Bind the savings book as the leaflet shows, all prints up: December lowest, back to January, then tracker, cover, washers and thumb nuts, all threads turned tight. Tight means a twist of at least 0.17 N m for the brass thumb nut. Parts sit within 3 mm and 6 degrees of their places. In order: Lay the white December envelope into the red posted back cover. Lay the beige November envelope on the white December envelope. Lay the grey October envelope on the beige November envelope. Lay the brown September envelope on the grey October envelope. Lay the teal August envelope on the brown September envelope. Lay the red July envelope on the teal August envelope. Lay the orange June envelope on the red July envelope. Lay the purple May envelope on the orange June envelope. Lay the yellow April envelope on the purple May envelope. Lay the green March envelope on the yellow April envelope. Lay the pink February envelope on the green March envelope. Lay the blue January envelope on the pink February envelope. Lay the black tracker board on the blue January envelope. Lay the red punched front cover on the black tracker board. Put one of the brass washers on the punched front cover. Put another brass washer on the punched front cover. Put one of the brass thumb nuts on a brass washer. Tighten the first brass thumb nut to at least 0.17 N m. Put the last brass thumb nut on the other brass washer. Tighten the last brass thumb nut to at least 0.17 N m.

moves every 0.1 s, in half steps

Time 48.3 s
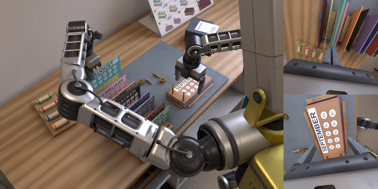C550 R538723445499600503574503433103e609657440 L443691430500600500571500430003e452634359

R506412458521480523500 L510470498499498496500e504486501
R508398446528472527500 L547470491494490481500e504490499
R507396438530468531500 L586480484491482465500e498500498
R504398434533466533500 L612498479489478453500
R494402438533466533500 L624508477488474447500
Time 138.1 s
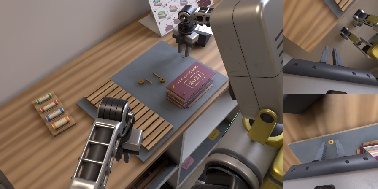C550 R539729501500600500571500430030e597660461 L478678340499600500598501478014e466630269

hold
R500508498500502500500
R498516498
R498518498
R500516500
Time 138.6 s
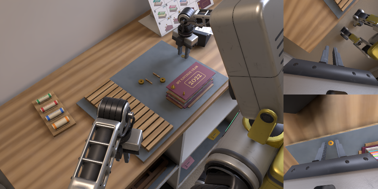C550 R538733501500600500571500429030e596661461 L478678340499600500598500478014e465630269

hold
R500504500
hold
hold
R500502500500500500482
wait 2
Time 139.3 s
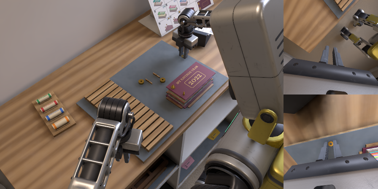C550 R539733501500600500571500429016e596661461 L478678340499600500598501478014e465630269

hold
hold
R500500500500500500494
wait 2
R500480500
R500454500
R500416500
R499390492e514454501 Le500500498
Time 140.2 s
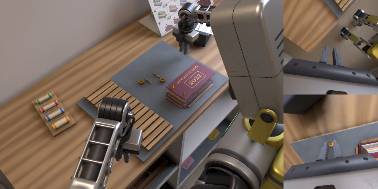C550 R539724501500600500571500429016e598657461 L478678340499600500598500478014e466630269

R496398456
R492426416
R489458386
R488480372
R487492364
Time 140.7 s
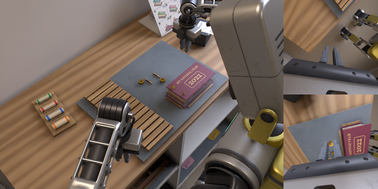C550 R536706478500600501571501429016e607651461 L478678340500600500598500478014e465630269

R487492364
R487492364e486490501
R487492364e478486502
R487492364
R489496374
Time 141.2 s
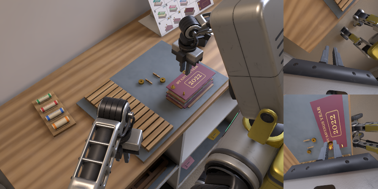C550 R533704446500600501571501429016e602648461 L478678340499600500598500478014e465630270

R491512410
R495524450
R498520480
hold
hold
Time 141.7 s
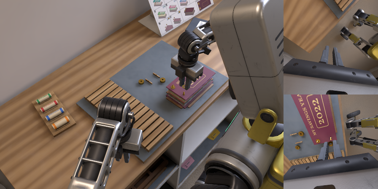C550 R532706429500600500571500429016e596649461 L478678340499600500598501478014e465630270

hold
R500516500
R500530500
R500536500
R500534498
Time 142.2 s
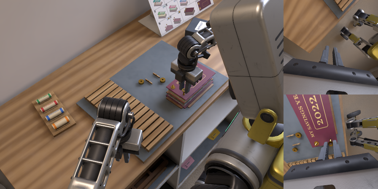C550 R532712429500600500571500429016e596651461 L478678340499600500598500478014e465630269

R500528500500500502500
R500524500
R500520500
R500516500
R500510500
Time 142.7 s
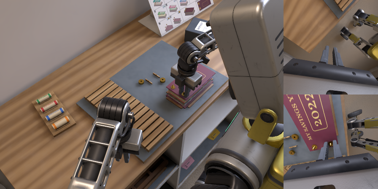C550 R532718429500600500571500429016e596654461 L478678340499600500598500478014e465630269

hold
hold
R500500500500500500521
hold
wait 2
R500498500
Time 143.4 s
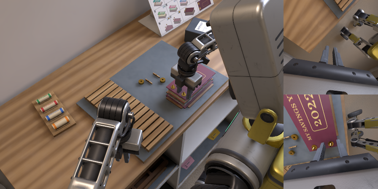C550 R532718429500600500571500429037e596654461 L478678340499600500598500478014e465630269

R500484500500496500500
R497466505500486500500
R483452528500464500500e498472498
R468450555500442498500
R454466578500426498500
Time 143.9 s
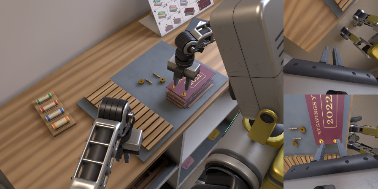C550 R528709435500600500586500449037e595650461 L478678340499600500598500478014e466630269

R444486592500418500500
R441498599500416500500
R442506594502420502500
R456530571502432502500
R474554546502446500500
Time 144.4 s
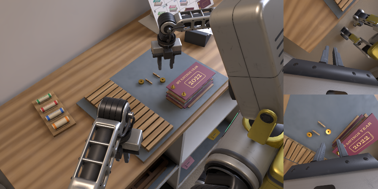C550 R514709459500600499598500519037e586651460 L478678340499600500598501478014e465630269

R488570523502462500500
R497572507502474502500
R500560500500482502500
R500544498500488500500
R500524500
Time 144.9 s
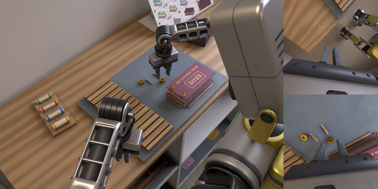C550 R512726461500600500591500542037e583658460 L478678340499600500598501478014e466630269

R500508500
hold
hold
R500510498
R500522498500498502500e500502500
